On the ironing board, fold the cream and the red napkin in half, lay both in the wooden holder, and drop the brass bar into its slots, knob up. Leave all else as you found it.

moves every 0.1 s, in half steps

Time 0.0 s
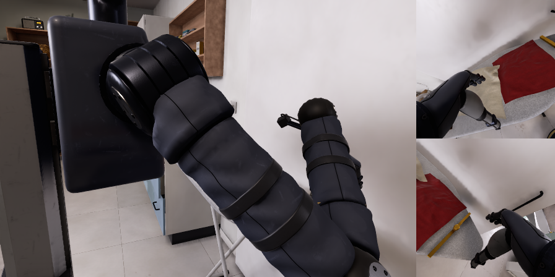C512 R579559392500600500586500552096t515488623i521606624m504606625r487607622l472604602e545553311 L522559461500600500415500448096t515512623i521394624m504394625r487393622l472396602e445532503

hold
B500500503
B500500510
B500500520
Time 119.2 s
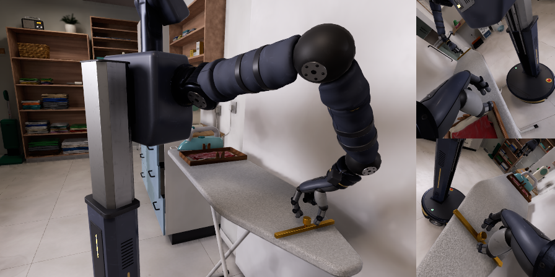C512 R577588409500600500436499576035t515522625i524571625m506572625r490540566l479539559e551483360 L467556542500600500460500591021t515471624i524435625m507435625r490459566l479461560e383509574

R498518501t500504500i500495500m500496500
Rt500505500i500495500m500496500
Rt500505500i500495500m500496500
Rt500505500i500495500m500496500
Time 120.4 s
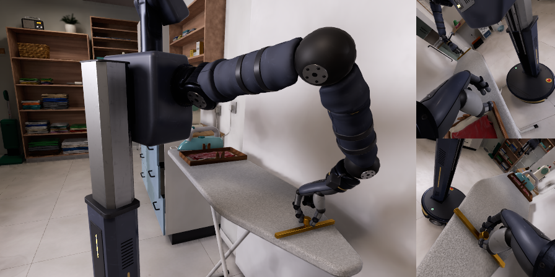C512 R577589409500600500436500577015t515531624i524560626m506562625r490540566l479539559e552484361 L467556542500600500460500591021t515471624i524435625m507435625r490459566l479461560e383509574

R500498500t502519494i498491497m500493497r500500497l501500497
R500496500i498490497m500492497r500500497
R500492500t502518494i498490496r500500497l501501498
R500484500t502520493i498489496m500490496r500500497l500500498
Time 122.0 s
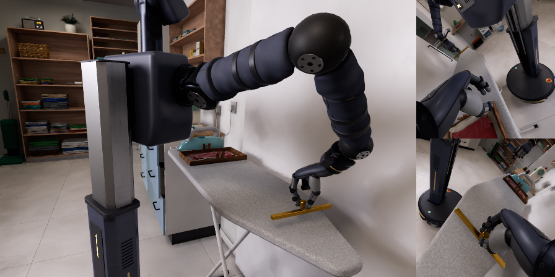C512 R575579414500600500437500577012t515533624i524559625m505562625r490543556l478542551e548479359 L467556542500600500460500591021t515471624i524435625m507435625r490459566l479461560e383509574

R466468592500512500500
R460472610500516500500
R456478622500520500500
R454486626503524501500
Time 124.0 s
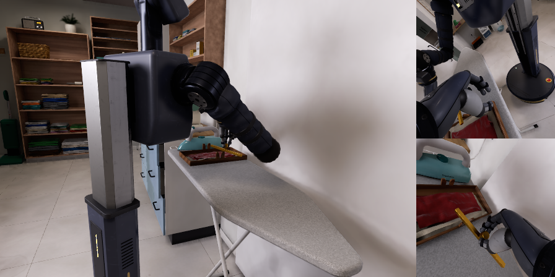C512 R526569540499600500553500585012t515533624i524559625m505562625r490543556l478542550e556552458 L467556542500600500460500591021t515471624i524435625m507435625r490459566l479461560e383509574

R457502612500542500500
R462504604499532498500e427474602
R466508592499522498500e453452586
R471510582502512499500e475438570
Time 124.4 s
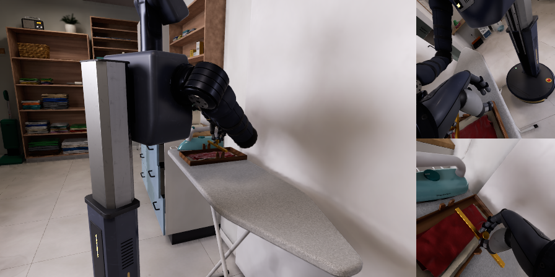C512 R515570566500600500574500568012t515533624i524559625m505562625r490543556l478542550e540545481 L467556542500600500460500591021t515471624i524435625m507435625r490459566l479461560e383509574

R479508565502506499500e484444553
R485506547e486456537
R491506531e490468525
R496504519e495480515
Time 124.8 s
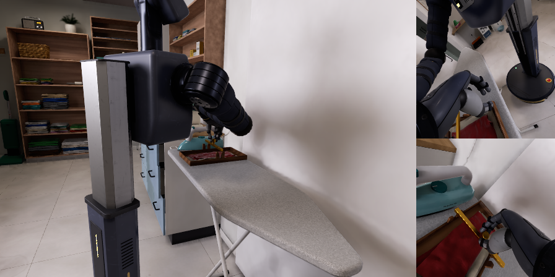C512 R511572575500600500575500566012t515533624i524559625m505562625r490543556l478542550e536535490 L467556542500600500460500591021t515471624i524435625m507435625r490459566l479461560e383509574

R498500508e500490507
hold
hold
hold
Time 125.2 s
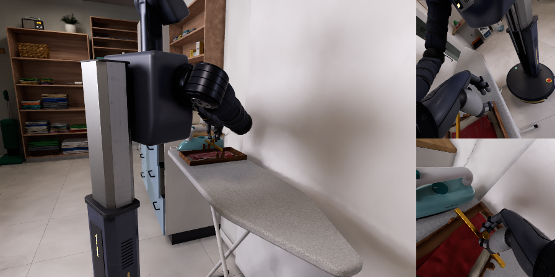C512 R511572576500600500575500567012t515533624i524559625m505562625r490543556l478542550e536534491 L467556542500600500460500591021t515471624i524435625m507435625r490459566l479461560e383509574

hold
R500500500
R500502500500498500500e506492501
R500508500e510488501
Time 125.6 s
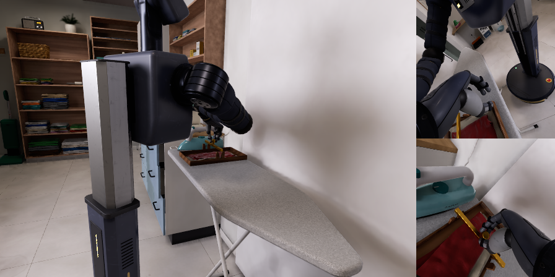C512 R511572576500600500574500567012t515533624i524559625m505562625r490543556l478542550e537534491 L467556542500600500460500591021t515471624i524435625m507435625r490459566l479461560e383509574

R502512499e509490499
R501520497t504523491m500488494e507490500
R499528498e507488500
R500532500e507488503
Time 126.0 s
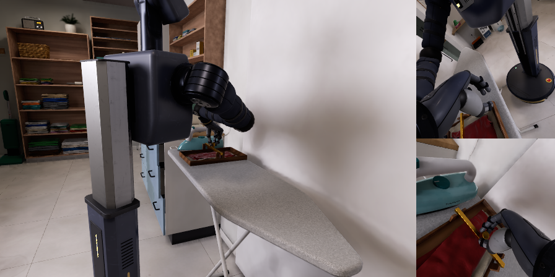C512 R511577576500600500574500567012t515533624i524559625m506562625r490543556l478542550e538531491 L467556542500600500459500591021t515471624i524435625m507435625r490459566l479461560e383509574

R500530500e505490504
R500522500e503496501
R502512499
hold
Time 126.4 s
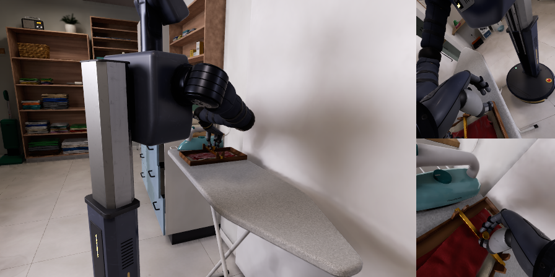C512 R511583576500600500574500567012t515533624i524559625m506562625r490543556l478542550e539531492 L467556542500600500460500591021t515471624i524435625m507435625r490459566l479461560e383509574

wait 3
R500500500t502512497i499494498m500494498
Rt500501500i500500501m500499500
Rt500499500i500502500m500502500
Rt500498500i500503500m500503500
R500498500t500497499i500504499m500504499
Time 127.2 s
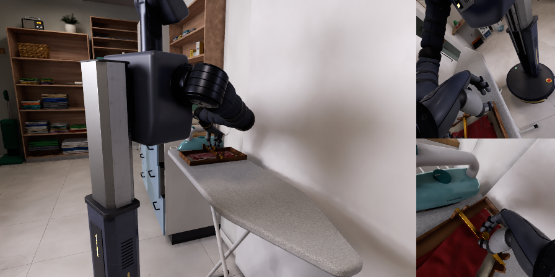C512 R511583576500600500574500567017t515531625i524561626m506564625r490543556l478542550e539531492 L467556542500600500460500591021t515471624i524435625m507435625r490459566l479461560e383509574

R500492500t500492500i500509500m500508500r500499502l500499501
R499478498t500487500i500513500m500512501r501497503l501497503
R501462494t500490500m500508501r500499505l500498504
R511446484r500499504l501498506e531460497
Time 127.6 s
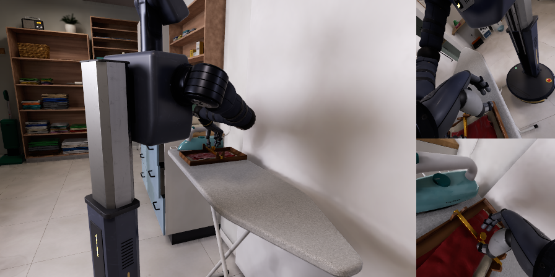C512 R511578576500600500574500567039t515520625i524573626m506575625r490541559l478540553e540529492 L467556542500600500460500591021t515471624i524435625m507435625r490459566l479461560e383509574

R520438468m501501500r500501505e549450488
R532436446r500499505l501500504e562462471
R541438429r500499504e569472456
R545438425r500499503l500500502
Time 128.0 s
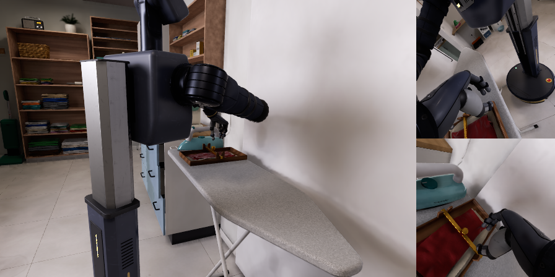C512 R517566567500600501574499567042t515518624i524575626m507575625r490541564l479539558e553520486 L467556542500600500459500591021t515471624i524435625m507435625r490459566l479461560e383509574

R543444426
R533456444
R522472463
R510486482
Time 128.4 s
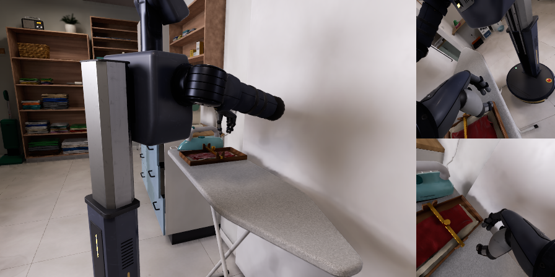C512 R526555553500600501574500567042t515518624i524575626m507576625r490540566l478539559e563517478 L467556542500600500459500591021t515471624i524435625m507435625r490459566l479461560e383509574

hold
hold
hold
hold
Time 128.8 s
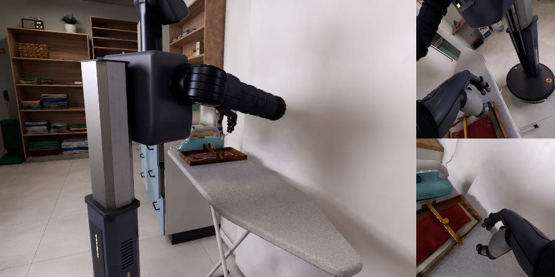C512 R526554552500600500574500567042t515518624i524575626m507576625r490540566l478539559e563517477 L467556542500600500459500591021t515471624i524435625m507435625r490459566l479461560e383509574

hold
hold
hold
hold
